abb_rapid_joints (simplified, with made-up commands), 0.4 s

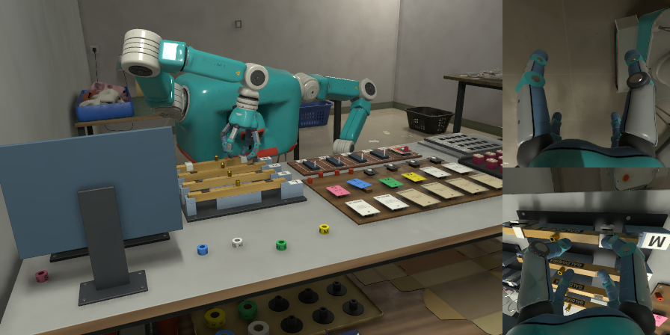R joints 123 56 -96 120 117 -87 48, 360 -179 901, -5 -25 -97, 82 54 -19, 60, tips 0 -37 123, 38 0 125, 0 37 123, -37 0 123. L joints -6 84 -51 134 -147 55 8, 147 398 544, 0 0 -100, 55 -83 0, 126, tips 0 73 123, 73 0 123, 0 -73 123, -73 0 123. Torso joints 283. Base. Camera 1358 -677 1241, -83 45 -33, 49 87 -4
T_ROB_R: MoveAbsJ [122.8,55.9,-95.8,120.1,116.8,-87.2,47.6], v10, fine, tool0;
T_ROB_R: g_MoveTo 60.2;
T_ROB_R: Set_thumb [0.0,-36.7,123.2];
T_ROB_R: Set_index [37.7,0.0,125.5];
T_ROB_R: Set_middle [0.0,37.0,122.6];
T_ROB_R: Set_ring [-36.5,0.0,123.0];
T_ROB_L: MoveAbsJ [-6.5,84.2,-51.2,134.3,-147.4,55.0,7.7], v10, fine, tool0;
T_ROB_L: g_MoveTo 126.1;
T_ROB_L: Set_thumb [0.0,72.7,123.1];
T_ROB_L: Set_index [72.8,0.0,123.1];
T_ROB_L: Set_middle [0.0,-72.8,123.1];
T_ROB_L: Set_ring [-72.8,0.0,123.1];
Set_torso [282.6];
Set_base [0.0,0.0,0.0];

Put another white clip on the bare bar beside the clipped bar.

T_ROB_R: MoveAbsJ [126.1,66.0,-96.9,122.5,117.7,-94.0,40.9], v200, fine, tool0;
T_ROB_R: g_MoveTo 60.6;
T_ROB_R: Set_thumb [0.0,-36.3,123.1];
T_ROB_R: Set_index [37.6,0.0,123.2];
T_ROB_R: Set_middle [0.0,36.7,122.7];
T_ROB_R: Set_ring [-37.2,0.0,122.9];
